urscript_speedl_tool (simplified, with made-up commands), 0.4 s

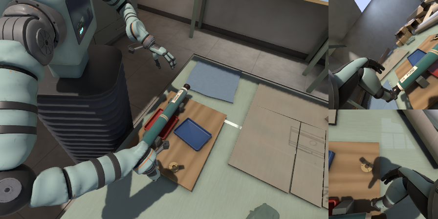R -16 686 291, -3 70 71, 27 69 -67, 52, tips 12 7 104, 18 71 105, 3 71 105. L 25 557 703, 37 91 -21, -78 42 45, 63, tips 12 -2 104, 18 -77 105, 3 -77 105. Base. Camera 753, 2 78 63, 100 -3 0

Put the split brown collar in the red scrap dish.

right: speedl(in_tool([0.061, 0.015, 0.000, -0.46, -0.31, -0.45]), a=5)
right: rq_move(90)
right: set_thumb([0.000, 0.000, 0.000])
right: set_index([0.000, 0.000, 0.000])
right: set_middle([0.000, 0.000, 0.000])
left: speedl(in_tool([-0.043, 0.017, -0.045, 0.00, 0.00, 0.00]), a=5)
left: rq_move(58)
left: set_thumb([0.000, 0.000, 0.000])
left: set_index([0.000, 0.000, 0.000])
left: set_middle([0.000, 0.000, 0.000])
set_base([0.000, 0.000, 0.000])
